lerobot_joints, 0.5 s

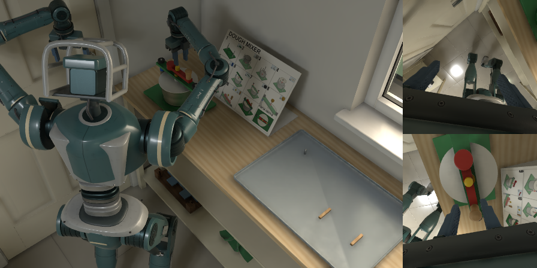R joints 103 24 -87 66 -84 102 -8, 564 -150 1069, 1 -1 -100, 78 -62 1, 39. L joints 151 47 -119 108 132 -97 53, 357 218 1177, 0 0 -100, 0 -100 0, 110. Torso joints 368. Base. Camera -893 -510 2203, 68 13 -73, 18 -98 -1
{"right_j1.pos": 102.8, "right_j2.pos": 23.5, "right_j3.pos": -86.5, "right_j4.pos": 65.6, "right_j5.pos": -83.5, "right_j6.pos": 102.4, "right_j7.pos": -8.5, "right_grip.pos": 36, "left_j1.pos": 150.8, "left_j2.pos": 47.4, "left_j3.pos": -118.9, "left_j4.pos": 108.1, "left_j5.pos": 132.0, "left_j6.pos": -97.3, "left_j7.pos": 53.0, "left_grip.pos": 100, "t1.pos": 368.5, "forward.pos": 0.0, "left.pos": 0.0, "turn_left.pos": 0.0}

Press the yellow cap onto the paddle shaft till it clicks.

{"right_j1.pos": 107.6, "right_j2.pos": 44.7, "right_j3.pos": -87.8, "right_j4.pos": 91.9, "right_j5.pos": -76.9, "right_j6.pos": 103.9, "right_j7.pos": -2.5, "right_grip.pos": 73, "left_j1.pos": 150.9, "left_j2.pos": 47.5, "left_j3.pos": -118.9, "left_j4.pos": 108.1, "left_j5.pos": 132.0, "left_j6.pos": -97.4, "left_j7.pos": 52.9, "left_grip.pos": 100, "t1.pos": 368.0, "forward.pos": 0.0, "left.pos": -0.2, "turn_left.pos": 0.0}
